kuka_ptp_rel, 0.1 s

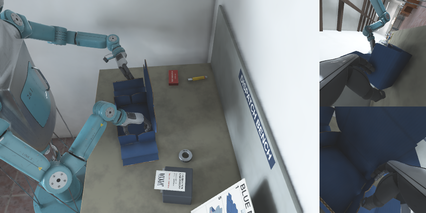R joints 34 22 -46 105 14 -80 41, 490 -101 89, 1 1 -100, 99 15 1, 66, tips 15 6 124, 22 86 125, 4 87 125. L joints 27 43 -31 74 128 -58 -115, 496 217 96, 44 -52 -73, 3 82 -57, 61, tips 15 -9 125, 21 -84 126, 4 -86 125. Torso joints 411. Base. Camera 514 -794 1046, 8 64 -76, 99 -16 -3

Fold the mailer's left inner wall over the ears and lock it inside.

R: GRIP(70.0)
L: PTP_REL {A1 -0.49, A2 -2.26, A3 1.28, A4 -2.12, A5 1.88, A6 -1.62, A7 -2.17}
L: GRIP(62.3)
L: SET_middle({middle_x 0.0, middle_y 0.5, middle_z 1.0})
